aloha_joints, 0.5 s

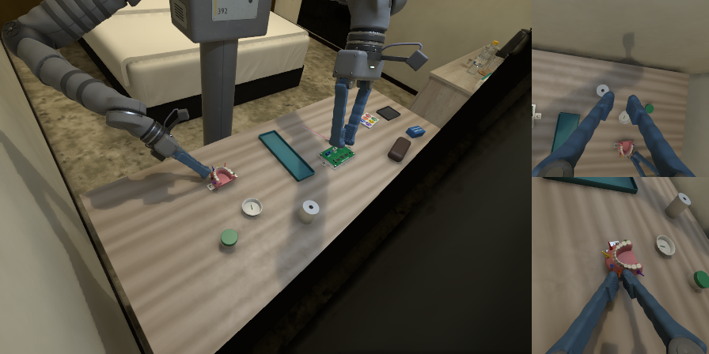R joints -16 63 -5 117 97 -50 -62, 446 -307 40, 46 56 -69, 88 -17 44, 6. L joints 100 -7 -90 45 -117 88 29, 712 -123 306, 35 -20 -91, -1 -98 21, 22. Camera 896 -529 609, -45 49 -75, 60 79 16
[1.739, -0.118, -1.575, 0.779, -2.046, 1.530, 0.501, 0.18, -0.273, 1.105, -0.086, 2.036, 1.687, -0.877, -1.084, 0.05]

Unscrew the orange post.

[1.739, -0.118, -1.575, 0.779, -2.046, 1.530, 0.501, 0.18, -0.269, 1.127, -0.119, 2.043, 1.669, -0.840, -0.481, 0.06]
